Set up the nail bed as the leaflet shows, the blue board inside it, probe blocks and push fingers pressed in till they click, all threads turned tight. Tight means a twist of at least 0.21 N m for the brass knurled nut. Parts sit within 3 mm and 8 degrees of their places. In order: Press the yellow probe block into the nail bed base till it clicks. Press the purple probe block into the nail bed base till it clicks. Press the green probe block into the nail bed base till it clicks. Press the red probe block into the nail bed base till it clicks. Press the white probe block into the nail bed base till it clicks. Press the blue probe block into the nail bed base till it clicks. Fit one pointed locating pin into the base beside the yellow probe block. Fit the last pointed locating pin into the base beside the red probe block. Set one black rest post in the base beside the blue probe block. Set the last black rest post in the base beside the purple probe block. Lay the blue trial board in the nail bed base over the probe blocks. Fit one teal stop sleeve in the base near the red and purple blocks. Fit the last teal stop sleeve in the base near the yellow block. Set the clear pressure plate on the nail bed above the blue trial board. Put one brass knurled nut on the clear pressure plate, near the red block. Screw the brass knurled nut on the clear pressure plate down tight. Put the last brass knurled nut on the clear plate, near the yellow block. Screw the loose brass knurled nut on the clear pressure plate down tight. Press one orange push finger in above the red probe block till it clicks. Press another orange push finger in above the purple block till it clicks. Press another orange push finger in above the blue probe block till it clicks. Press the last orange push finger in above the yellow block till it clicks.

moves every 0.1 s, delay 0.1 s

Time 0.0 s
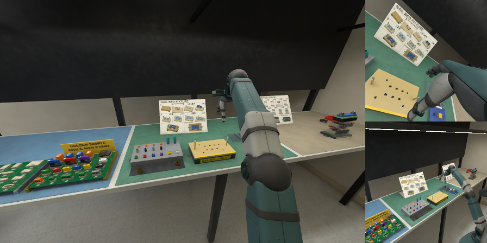C524 R552559409500600500508500600096t515488623i521606624m504606625e547554304 E504524

hold
R500498500e500498500
R500493500e500493500
R500486500e500486500
R500479500e500482502
R500473500e500483506
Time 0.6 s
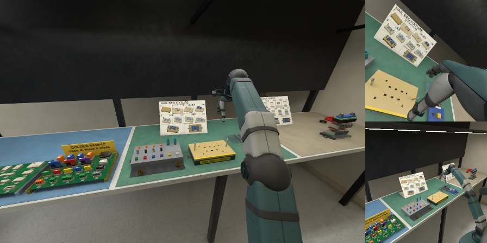C524 R552559409500600500508500600096t515488623i521606624m504606625e547555305 E504524

R500474500e500482506
R500476500e500481504
R500479500e500478500
R500478500e500479501
R500478500e500479501
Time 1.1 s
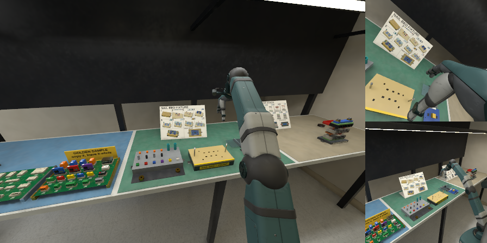C524 R552558409500600500508500600096t515488623i521606624m504606625e547557306 E504524

R500478500e500479500
R500480500e500477498
R500480500e500477498
R500479500e500478499
R500478500e500478500
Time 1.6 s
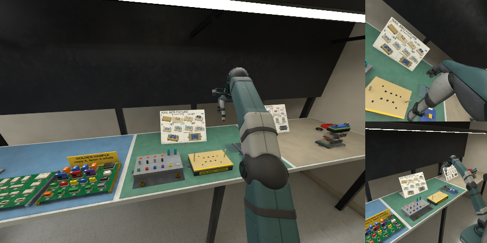C524 R552558409500600500508500600096t515488623i521606624m504606625e547557306 E504524

R500482500e500474495
R500488500e499475492
hold
R500499500
hold
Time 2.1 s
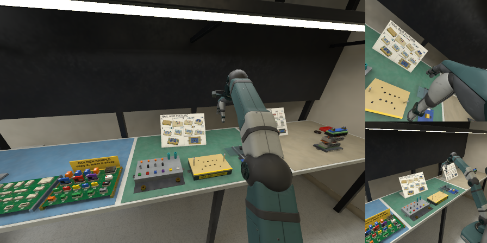C524 R552560409500600500508500600096t515488623i521606624m504606625e547554304 E504524

hold
hold
B505500500
B519500500
B535500499
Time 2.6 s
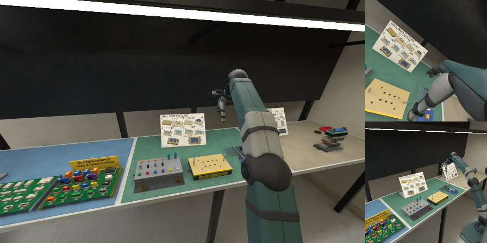C524 R552559409500600500508500600096t515488623i521606624m504606625e547554304 E504524

B546500499
B547500499
B540500500
R500498498 B524500500
B509500501
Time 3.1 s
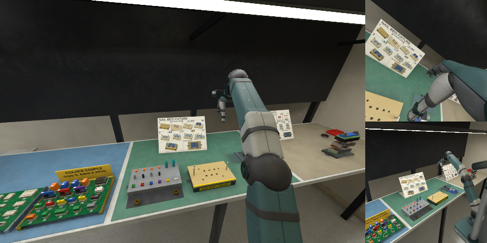C524 R552560409500600500508500600096t515488623i521606624m504606625e547554302 E504524

B501500505
B500500512
B502500519
B503500525
B504500531
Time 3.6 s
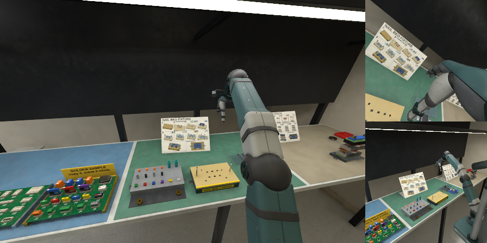C524 R552559409500600500508500600096t515488623i521606624m504606625e548554304 E504524

R499499499 B505500537
B506500542
B506500548
R500500500 B506500553
B507500559
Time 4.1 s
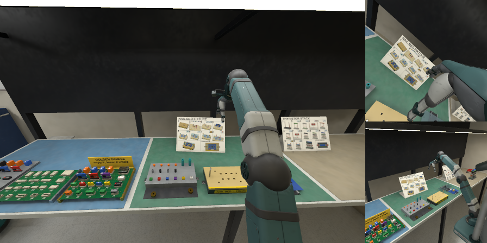C524 R551559409500600500508500600096t515488623i521606624m504606625e548554304 E504524

B508501563
B509501568
R499500500 B510501571
B510501575
B510501579
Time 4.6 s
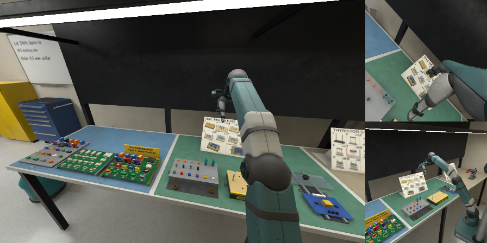C524 R551559409500600500508500600096t515488623i521606624m504606625e549554304 E504524

B510501582
B511501583
B511501586
R499500500 B511501588
B511501590
